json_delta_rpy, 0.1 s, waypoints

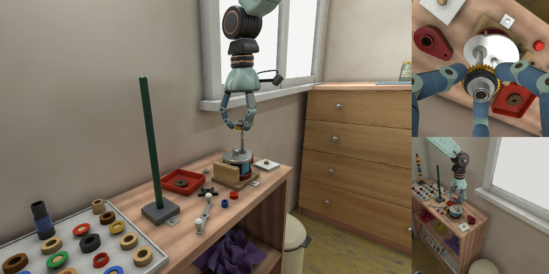R 419 -232 158, 0 0 -100, 38 93 0, 36, tips 0 -24 146, 22 13 146, -24 15 146. Base. Camera 302 323 289, 37 -89 -28, -93 -37 -5

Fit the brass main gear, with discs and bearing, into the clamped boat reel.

{"arm": {"position": {"x": -0.4, "y": -0.3, "z": -11.1}, "rotation": {"roll": -0.1, "pitch": 0.0, "yaw": 0.9}, "grip": 0.15, "thumb": {"thumb_x": 0.0, "thumb_y": 5.6, "thumb_z": -1.9}, "index": {"index_x": -7.0, "index_y": -3.9, "index_z": -2.9}, "middle": {"middle_x": 7.4, "middle_y": -5.0, "middle_z": -2.7}}, "base": {"forward": -0.2, "left": -0.1, "turn_left": 0.0}}
